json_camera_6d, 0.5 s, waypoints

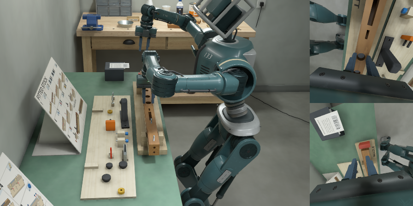R -61 -293 1952, -13 91 39, 99 8 13, 26. L -30 -12 1650, -4 88 47, -100 1 -9, 29. Base. Camera 1733, 3 -88 -47
{"right": {"position": [-0.061, -0.293, 1.952], "rotation": [-0.089, -0.404, 0.910, 0.987, 0.084, 0.134], "gripper": 0.026}, "left": {"position": [-0.030, -0.012, 1.650], "rotation": [0.086, 0.471, -0.878, -0.996, 0.007, -0.094], "gripper": 0.029}, "base": [0.000, 0.000, 0.000]}

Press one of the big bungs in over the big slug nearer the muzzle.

{"right": {"position": [-0.062, -0.292, 1.952], "rotation": [-0.093, -0.406, 0.909, 0.988, 0.079, 0.136], "gripper": 0.026}, "left": {"position": [-0.029, -0.020, 1.644], "rotation": [0.091, 0.467, -0.879, -0.995, 0.009, -0.099], "gripper": 0.052}, "base": [0.000, 0.000, 0.000]}
